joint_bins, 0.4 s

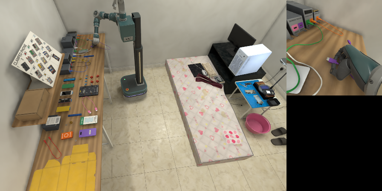R joints 86 46 -129 110 -137 92 5, 480 -300 2, 39 -11 -91, -12 -99 7, 3, tips 17 33 107, 18 58 109, 6 45 62, -10 43 55, -22 42 50. Torso joints 701. Base. Camera 262 1647 1305, -15 -58 -80, -97 26 -1

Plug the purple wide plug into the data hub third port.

125 127 128 125 127 126 129 0 128 129 128 128 128 127 128 128 128 128 128 128 128 128 128 128 128 128 128
